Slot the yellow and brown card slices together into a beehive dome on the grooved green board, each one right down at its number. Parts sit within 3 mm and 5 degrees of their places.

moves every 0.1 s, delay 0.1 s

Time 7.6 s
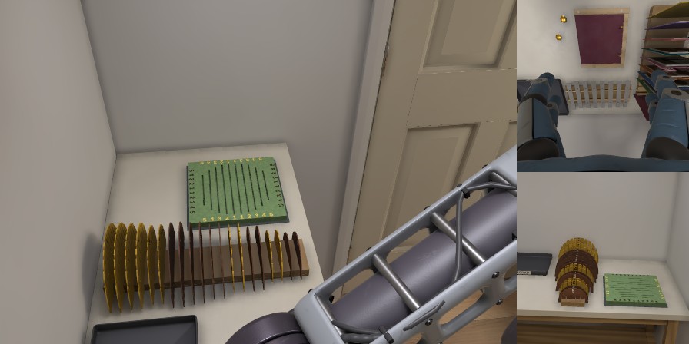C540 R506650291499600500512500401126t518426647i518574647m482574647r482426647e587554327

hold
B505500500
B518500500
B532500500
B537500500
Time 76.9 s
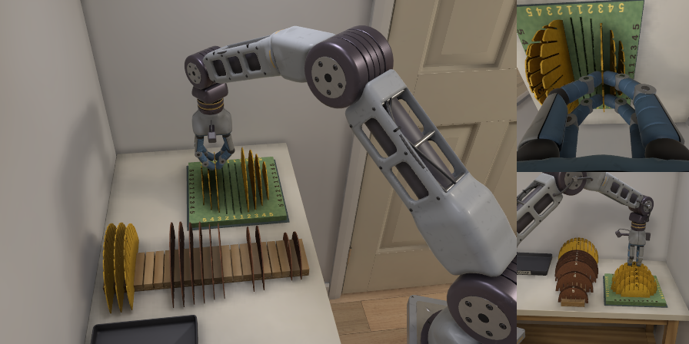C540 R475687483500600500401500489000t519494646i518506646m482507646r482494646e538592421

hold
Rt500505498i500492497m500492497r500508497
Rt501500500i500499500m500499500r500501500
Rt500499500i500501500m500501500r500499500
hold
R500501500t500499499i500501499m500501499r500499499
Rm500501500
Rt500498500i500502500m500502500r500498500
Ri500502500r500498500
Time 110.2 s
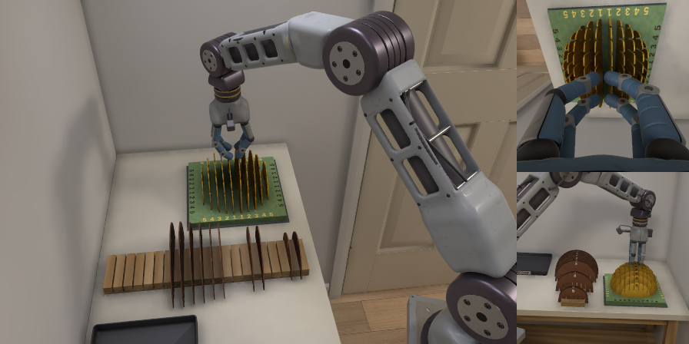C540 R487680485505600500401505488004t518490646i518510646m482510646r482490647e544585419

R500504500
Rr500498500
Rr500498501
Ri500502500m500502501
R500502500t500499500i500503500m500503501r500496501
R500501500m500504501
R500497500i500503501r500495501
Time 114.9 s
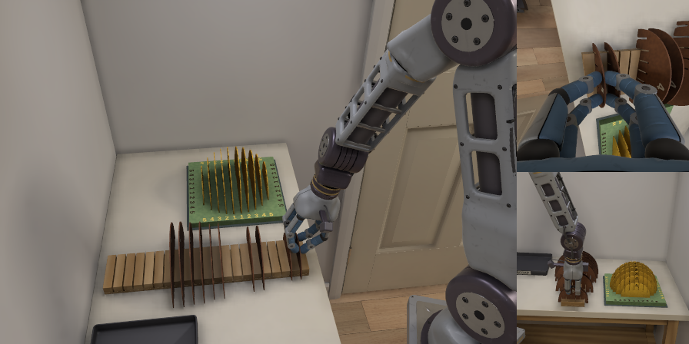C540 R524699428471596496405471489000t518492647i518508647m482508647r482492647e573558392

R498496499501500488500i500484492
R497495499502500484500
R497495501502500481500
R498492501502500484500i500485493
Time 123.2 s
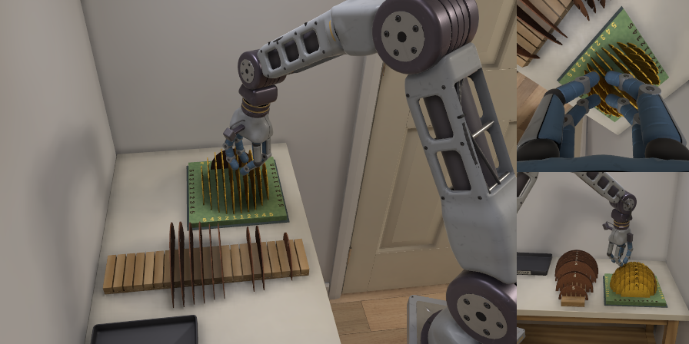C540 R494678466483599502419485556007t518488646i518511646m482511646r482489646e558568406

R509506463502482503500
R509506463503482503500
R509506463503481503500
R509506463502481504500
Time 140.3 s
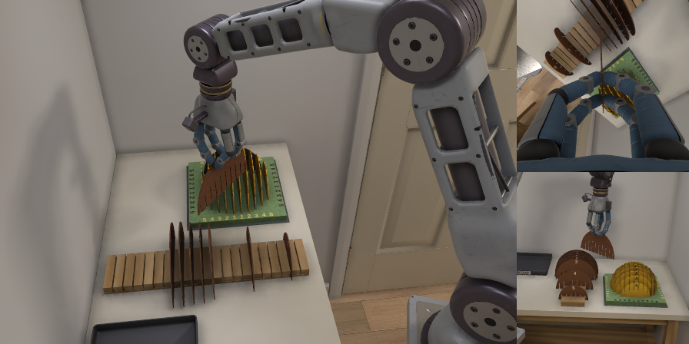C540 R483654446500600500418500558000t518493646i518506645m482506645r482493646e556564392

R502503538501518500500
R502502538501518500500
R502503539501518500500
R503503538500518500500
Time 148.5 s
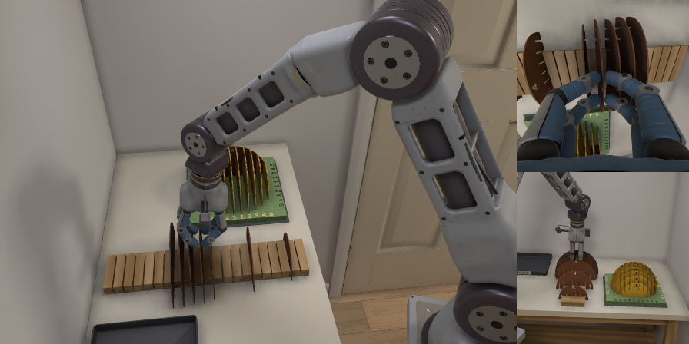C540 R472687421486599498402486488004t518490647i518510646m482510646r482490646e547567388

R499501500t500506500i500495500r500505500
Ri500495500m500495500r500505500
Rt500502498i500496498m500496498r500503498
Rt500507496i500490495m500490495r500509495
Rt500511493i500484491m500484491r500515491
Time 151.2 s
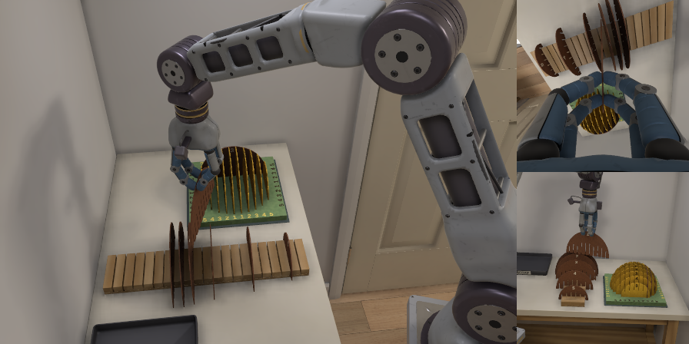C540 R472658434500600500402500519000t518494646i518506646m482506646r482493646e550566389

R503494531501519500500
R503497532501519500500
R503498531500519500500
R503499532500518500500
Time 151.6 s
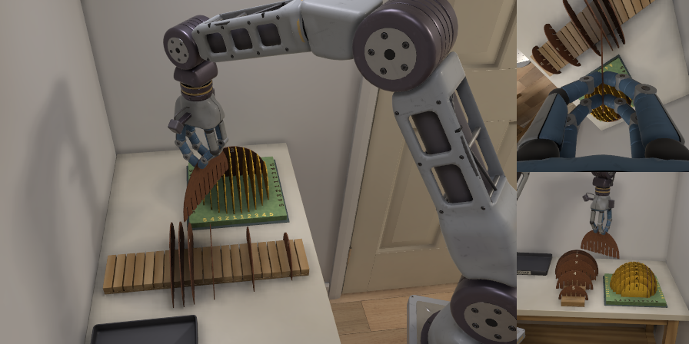C540 R474655448500600500411499545000t518494646i518506646m482506646r482493646e549568395

R503499532501518500500
R503499532501519500500
R503499532500519500500
R503499532500518500500
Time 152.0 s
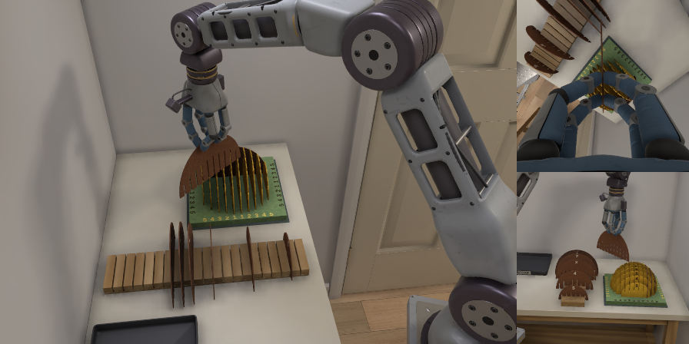C540 R475654461500600501427499568000t518494646i518506646m482506646r482493646e547573403

R504499531501518500500
R505500531501519500500
R507500531501519500500
R508501531500518500500
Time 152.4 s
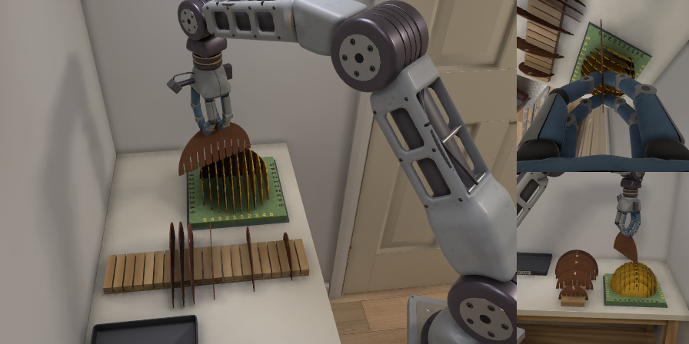C540 R477654475500600501448499586000t518494646i518506646m482506646r482493646e545578411

R510502530500518500500
R513503528500518500500
R516504521501517500500t500511495m500487494
R518506514501515500500
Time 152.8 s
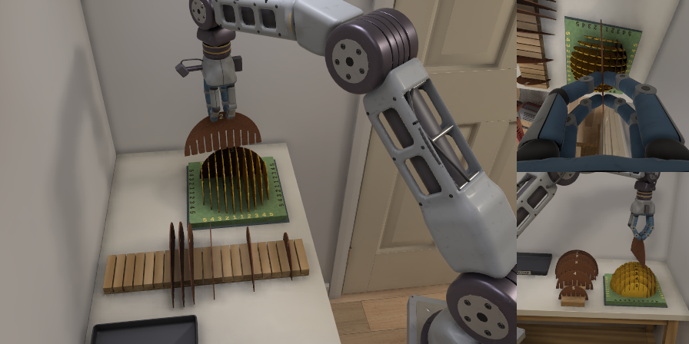C540 R481654488500600501473499596000t518494646i518506646m482506646r482493646e545584418

R512504507
R504501502500503500500
hold
R500500500
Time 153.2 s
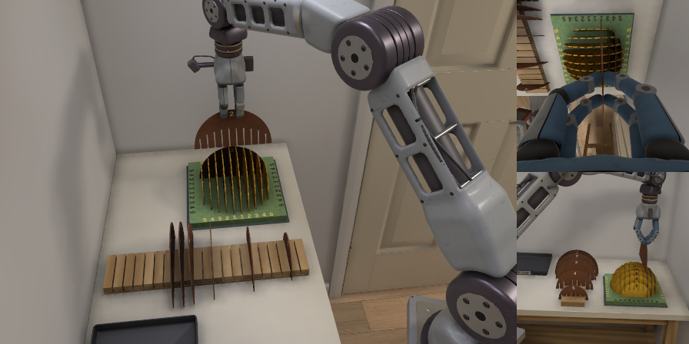C540 R486656492500600501487499599000t518494646i518506646m482506646r482493646e547583420

hold
R500502500500500501500
R500504500500500502500
R500504500
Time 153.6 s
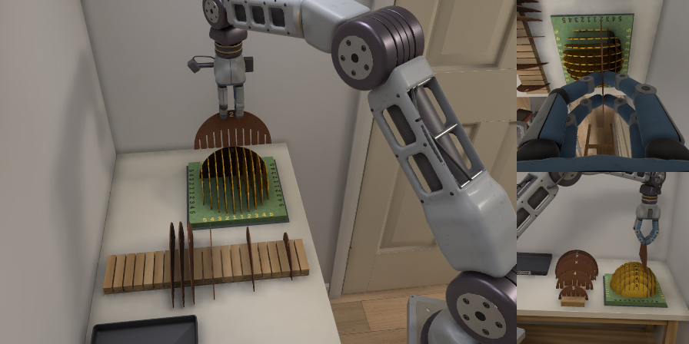C540 R486657492499600501487499599000t518494646i518506646m482506646r482493646e547583420

R500504500
R500505499
R500507500
R499511500
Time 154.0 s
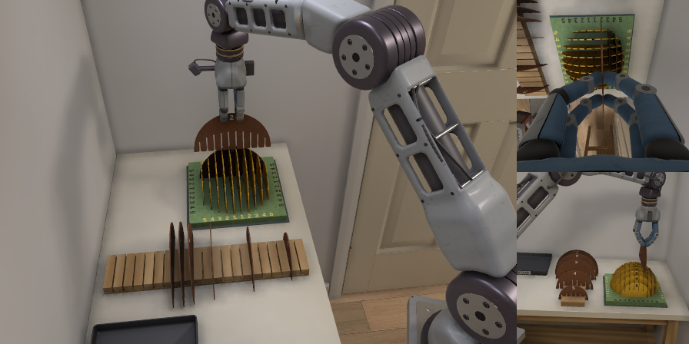C540 R486659492498600501487499599000t518494646i518506646m482506646r482493646e548583420

R500516500
R500518500
R500518500
R500518500
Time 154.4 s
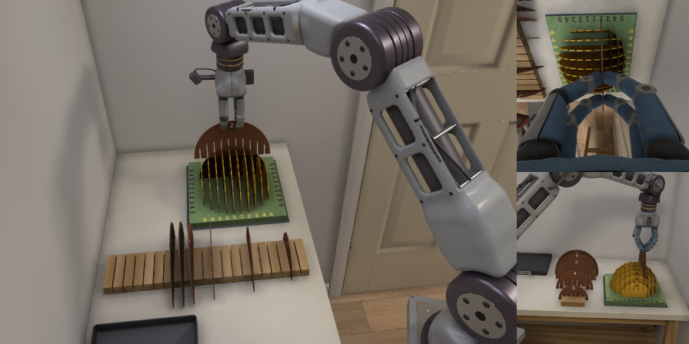C540 R486665492498600501487499599000t518494646i518506646m482506646r482493646e547584421

R500518500
R500515500
R500511500
R500512500
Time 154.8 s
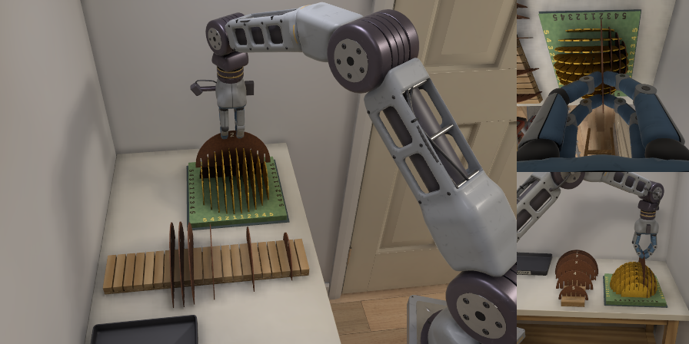C540 R486672492498600501487499599000t518494646i518506646m482506646r482493646e546585422

R500516500
R499518500
R499518500
R499518500
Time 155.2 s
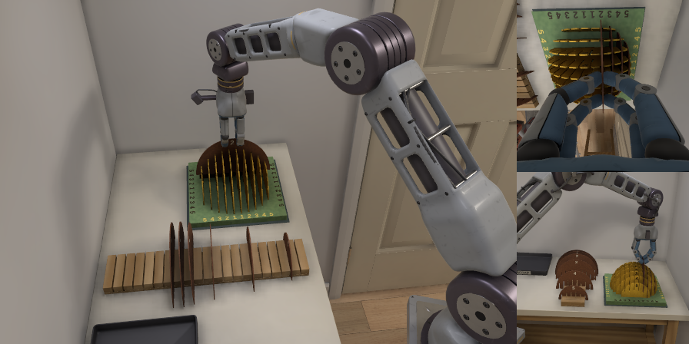C540 R486678492498600501487499599000t518494646i518506646m482506646r482493646e545587423

R500517500
R500514500
R500510500
hold
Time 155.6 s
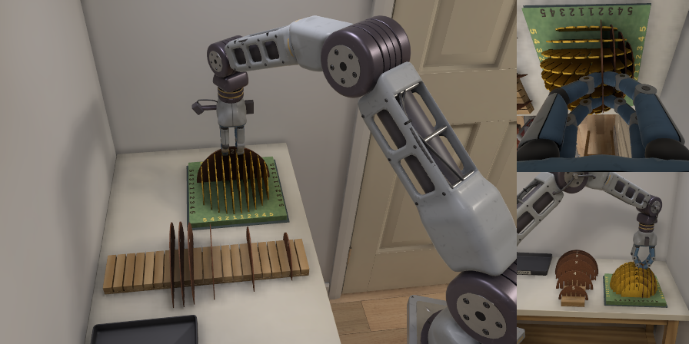C540 R485684492498600501487499599000t518494646i518506646m482506646r482493646e544588424

R500502500
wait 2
Rt500506497i500493497m500493497r500507497
R500501500t500501500i500499500m500499500r500501500
Rt500499500i500501500m500501500r500499500
R500499500t500499500
R500489499500498500500i500501500m500501500r500499500
R501477497500495500500t500499500i500501500m500501500
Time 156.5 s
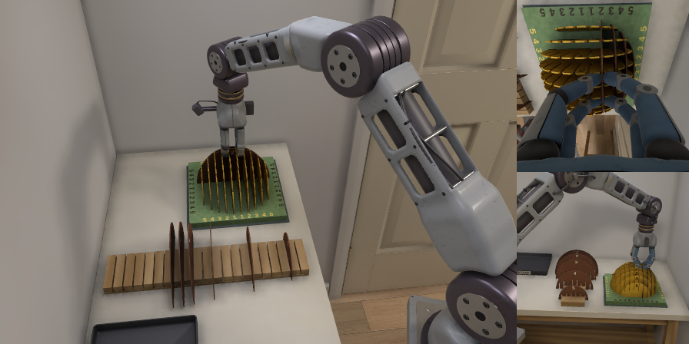C540 R486684492498600501487499599001t518492646i518508646m482508646r482491646e544589424

R505472490500489500500
R509477483500484500500t500498500i500501500m500502500r500499500
R512487475500482500500i500502500
R514497471500481500500r500498500
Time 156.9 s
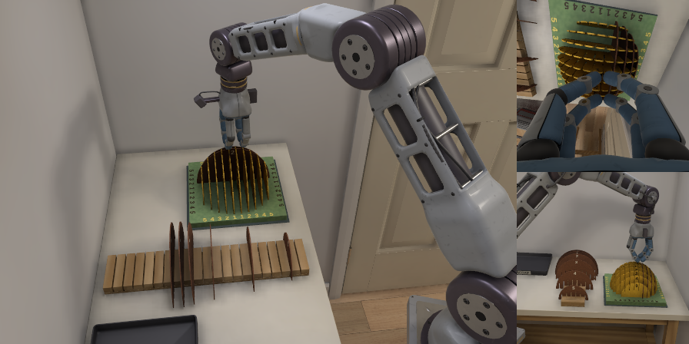C540 R488674486498600501469498595002t518490646i518509646m482509646r482491646e547582419

R515503469500481499500t500499500
R516505470499481499500
R515506470499481500500m500501500
R515506469500481500500
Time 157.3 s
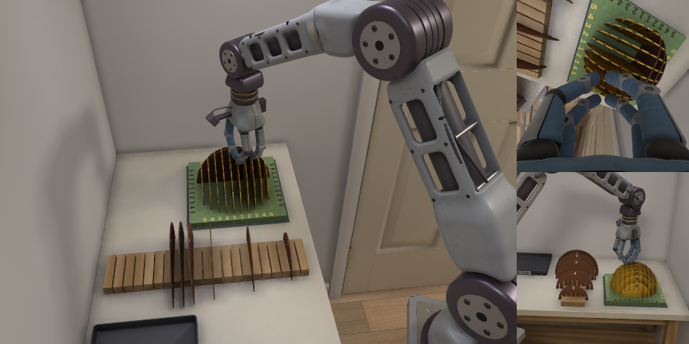C540 R495675473498600500444499583005t518489646i518510646m482510646r482489646e553574411

R515506469500481499500
R515507469500481499500
R515507470499482500500
R515506470499482500500
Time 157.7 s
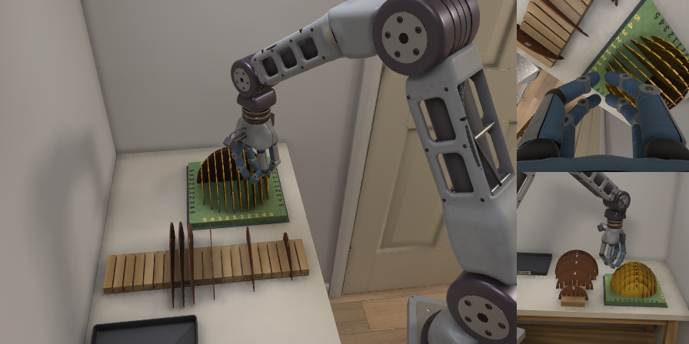C540 R501678460499600501423499563005t518489646i518510646m482511646r482489646e558567403

R515506470500481500500
R515506469500481499500
R516506469500481499500
R515506470500481500500
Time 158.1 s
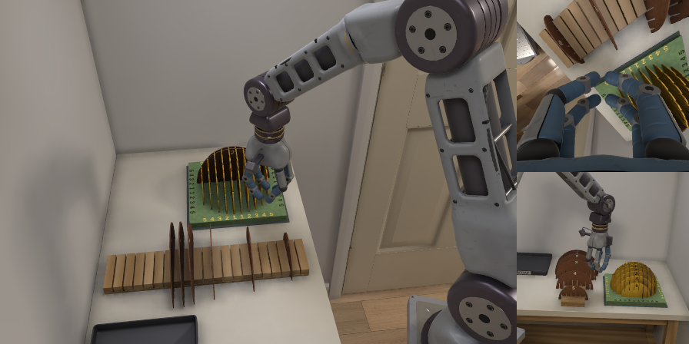C540 R508681447499600500408499540005t518489646i518510646m482511646r482489646e562562395

R515506470499481500500
R515508470499482499500
R514511471500482499500
R513515474500482500500
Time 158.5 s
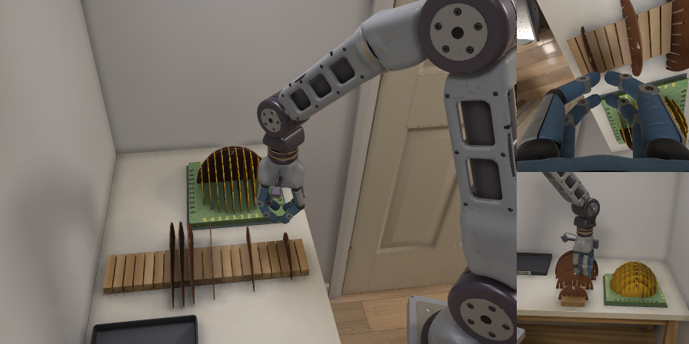C540 R515684434500600500401500512005t518489646i518510646m482511646r482489646e567559388

R509519481499483500500
R505521489499485500500
R502514496500491500500
R501505499
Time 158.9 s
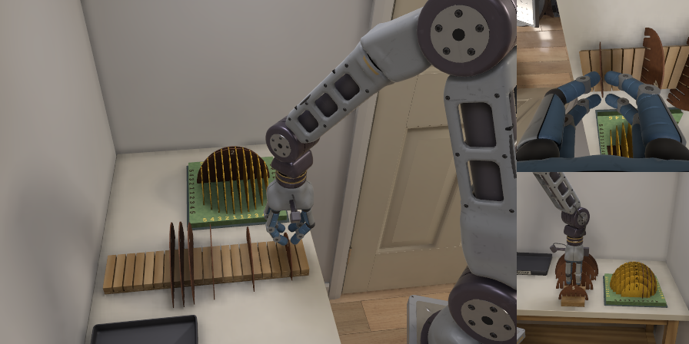C540 R518692427500600500401500489005t518489646i518510646m482511646r482489646e567559387

R500500500
hold
R500501500
R500507501
R500513501
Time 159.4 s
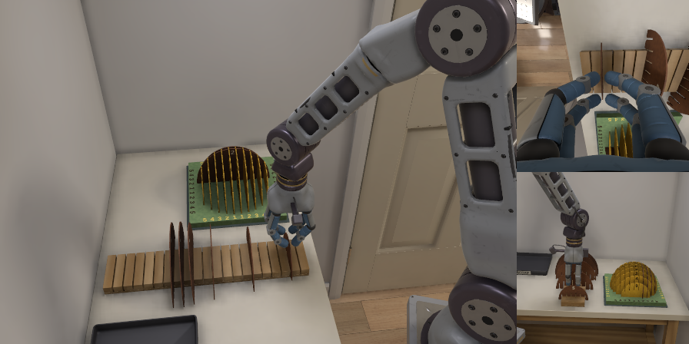C540 R518693427500600500401500488005t518489646i518510646m482511646r482489646e566559387

R501514501
R501511500
R500506500
hold
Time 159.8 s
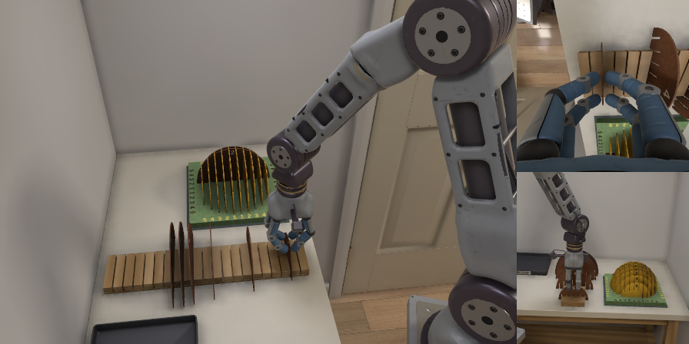C540 R518698427500600500401500488005t518489646i518510646m482511646r482489646e563561390

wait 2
Rt500503500i500498500m500498500r500503500
Rt500505500i500496500m500497500r500504500
hold
Rt500504500i500496500m500496500r500504500
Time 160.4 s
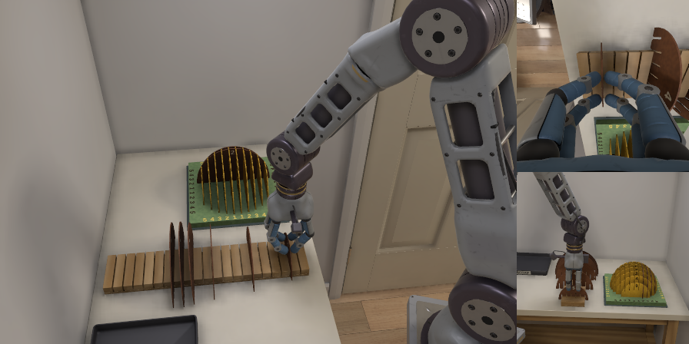C540 R518699427500600500401500488001t518492646i518509646m482509646r482491646e562561391

Rt500499500i500501500r500501500
Rt500503499i500496499m500498499r500503499
R500494500t500507496i500490495m500492496r500509495
R500482500t500512494i500484492m500486493r500515492
R500479500t500512494i500484492m500485493r500516492
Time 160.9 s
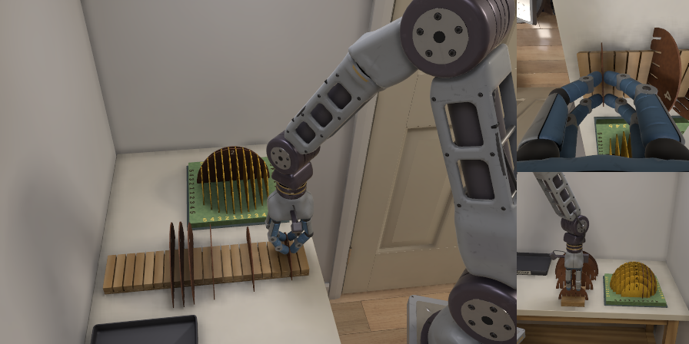C540 R518698427500600500401500488000t518493647i518508647m482508646r482493646e563561390

R500488500t500511495
Rr500514493
hold
hold
R498495508500508500500
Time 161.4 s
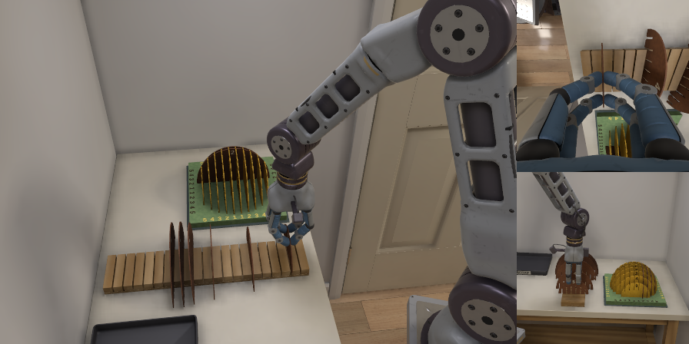C540 R518692427500600500401500488000t518494646i518507646m482507646r482494646e566559387

R495490516500515500500
R494488519500518500500
R493489520501519501500
R494490521501519501500
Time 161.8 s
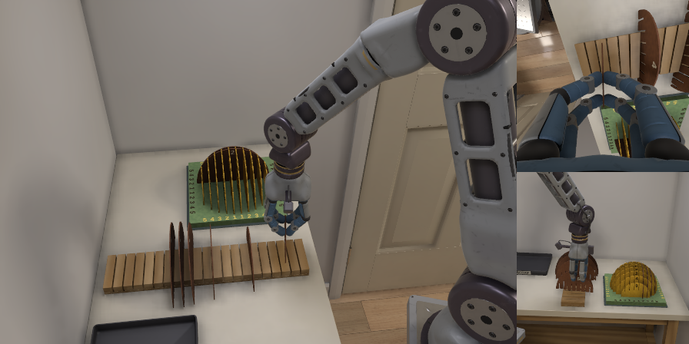C540 R516689432500600500400500506000t518494646i518507646m482507646r482494646e567559389

R494491521501519500500
R493491521501519500500
R493491522501519501500
R493491522501519501500
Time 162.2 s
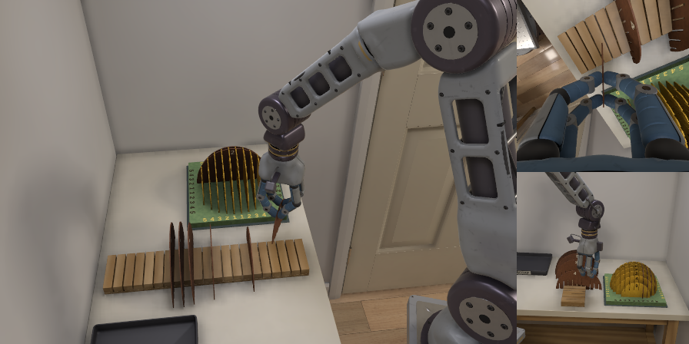C540 R514685441499600501406499534000t518494646i518507646m482507646r482494646e566560391

R493491521501519501500
R493492521501519501500
R492492521501519501500
R490492520501519500500
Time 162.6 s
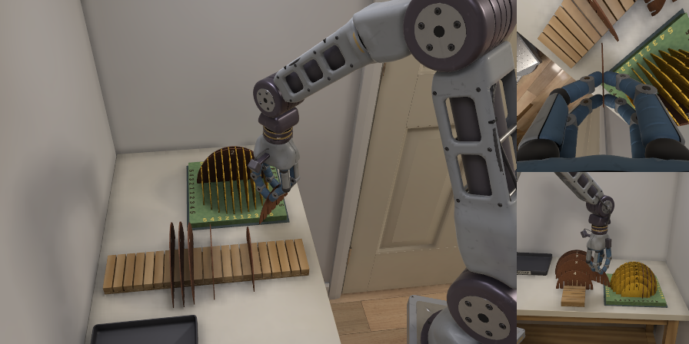C540 R511681451498600503419497559000t518494646i518507646m482507646r482494646e565561395

R488492519501519500500
R486494518501519501500
R485494517501519501500
R482496515501519501500
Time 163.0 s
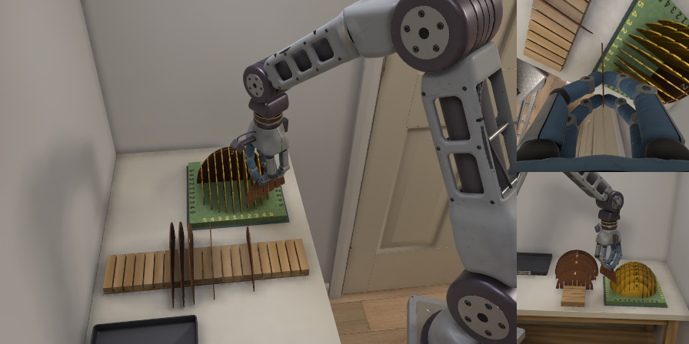C540 R505677459498600504439495579000t518494646i518507646m482507646r482494646e562564399

R480497512501519501500
R478499509501519501500
R477500506501519501500
R477502502500519501500
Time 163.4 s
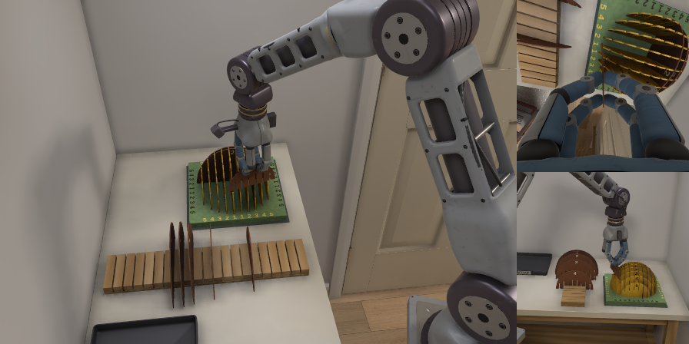C540 R497676465498600506465494593000t518494646i518507646m482507646r482494646e556568402

R480503499500517501500
R487502499501510500500
hold
hold
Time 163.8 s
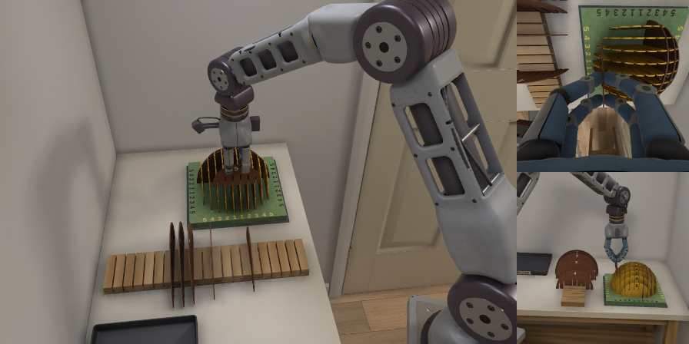C540 R489677465499600507487493599000t518494646i518507646m482507646r482494646e551571404

hold
R501502499500500501500
R501504499500500502500
R501504500
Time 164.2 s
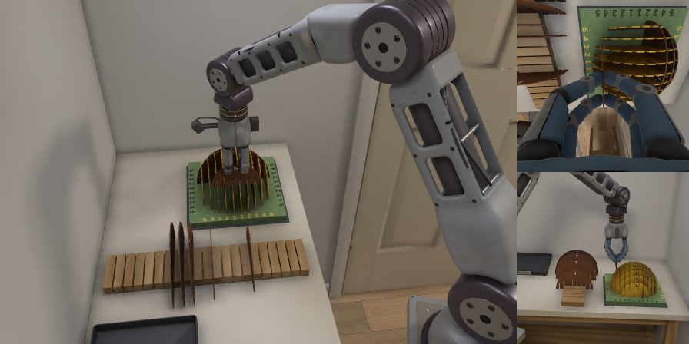C540 R489677465499600507487493599000t518494646i518507646m482507646r482494646e551571404

R500504500
R500507500
R500510500
R500513500
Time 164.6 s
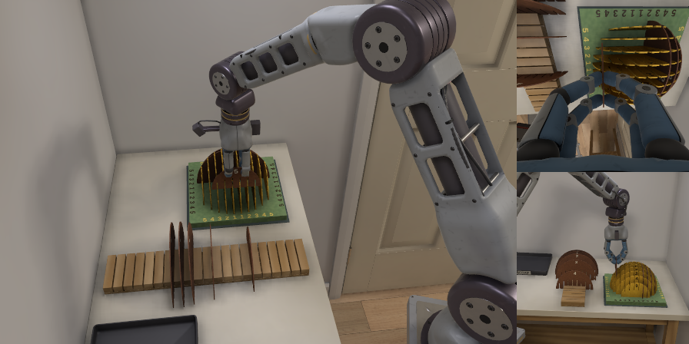C540 R489679465498600507487493599000t518494646i518507646m482507646r482494646e551571404

R500514500
R500515500
R500514500
R500513500
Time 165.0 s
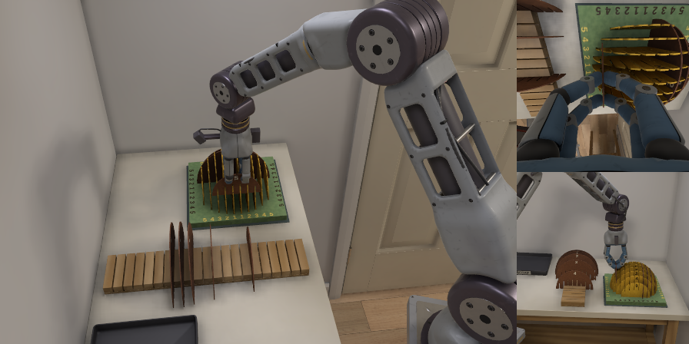C540 R489685465498600507487493599000t518494646i518507646m482507646r482494646e550573406

R500510500
R500511500
R500514500
R500516501
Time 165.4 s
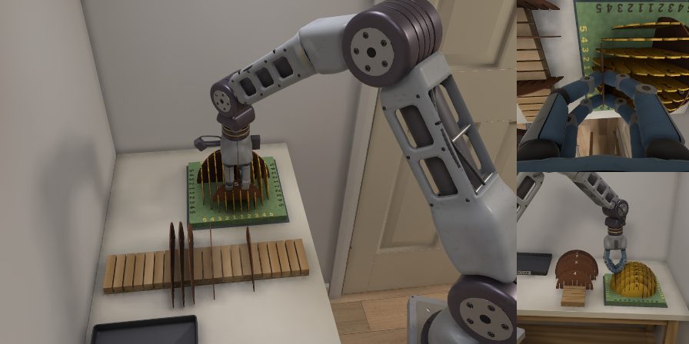C540 R489689465497600507487493599000t518494646i518507646m482507646r482494645e548574407

R500515501i500484492m500485492r500513494
R500513500
R500509500
R500505500
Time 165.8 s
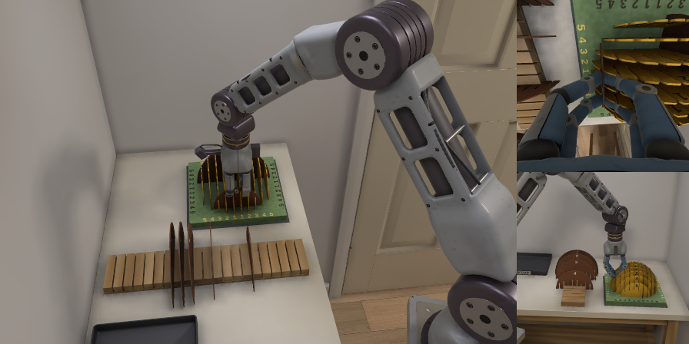C540 R489695465498600507487493599000t518494646i518507646m482507645r482494646e546576409

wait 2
Rt500505498i500492497m500493497r500507498
R500501501t500500499i500499500m500499500r500501500
Rt500499500i500501500m500501500r500499500
R500499500
R500487500t500499500i500501500m500501500r500499500
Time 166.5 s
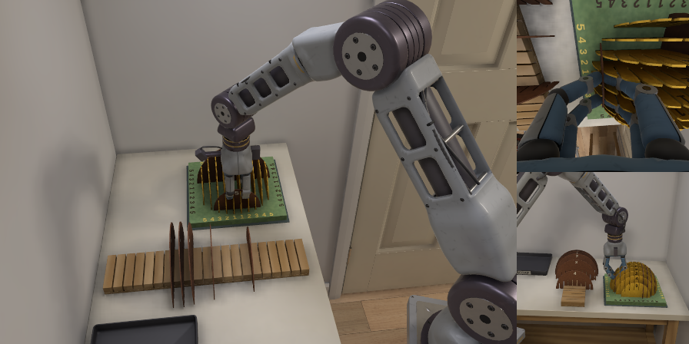C540 R489696465498600507487493599000t518493646i518508646m482508646r482492646e546577409

R500475500500499500500i500501500m500501500
R500470498500493500500r500499499
R501474495499487500500
R502480492499483499500t500498500i500501500m500501500r500499500
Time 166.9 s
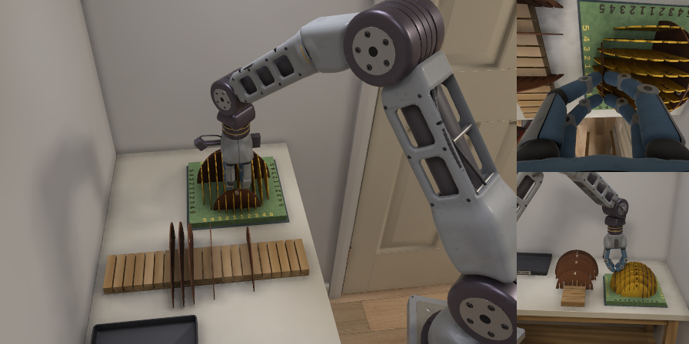C540 R489686464497600507480493598001t518492646i518509646m482509646r482491646e549573406

R502485488499481499500r500499501
R502490484499481499500i500501500r500499501
R504494482500481499500m500501500
R504498481500481499500t500499500r500499500
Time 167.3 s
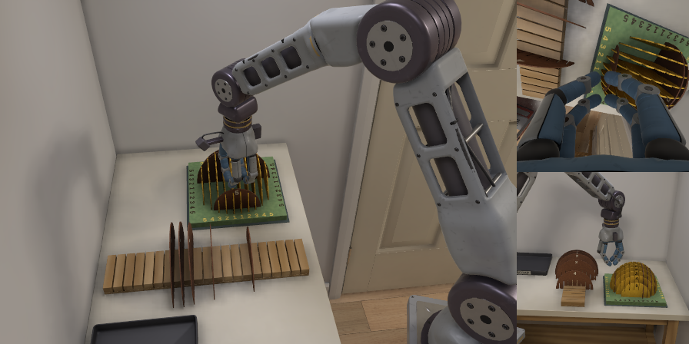C540 R490680458497600505454494589004t518490646i518510646m482510646r482490646e552570402

R504501480499481499500
R504502481499481499500m500501500
R504502481499481499500m500501500
R504503481499481499500
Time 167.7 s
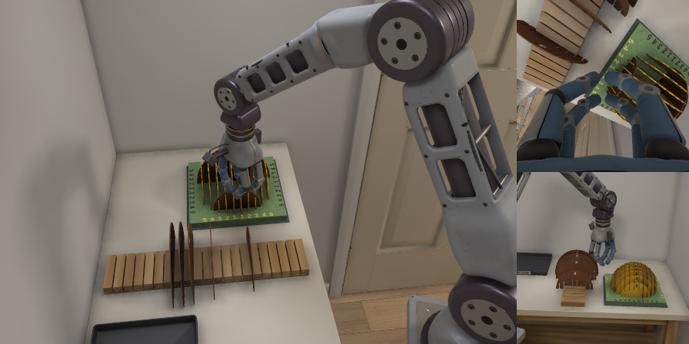C540 R492680450497600504431495572005t518489646i518510646m482510646r482489646e554567398

R504503481499481499500m500500501
R504502481499481499500
R504502480499481499500
R504502480500481500500
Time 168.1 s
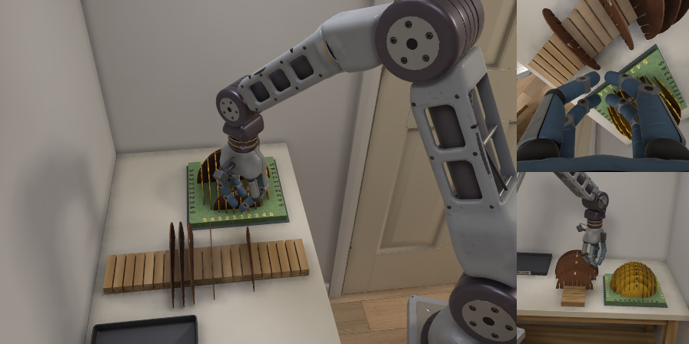C540 R494682442498600502413497550005t518489646i518510646m482511647r482489646e556565394

R504503481500481500500
R504503481499481499500
R504503481499481499500
R504503481499481499500
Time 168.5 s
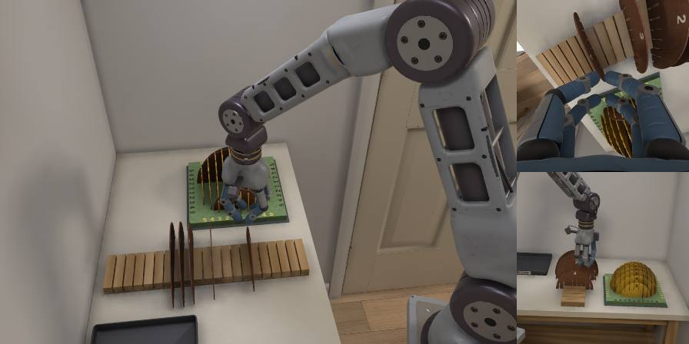C540 R496683433498600501403498523005t518489646i518510646m482511647r482489646e558563390

R503505481499481499500
R503508483499481499500
R503510487500483499500
R502507493500489499500
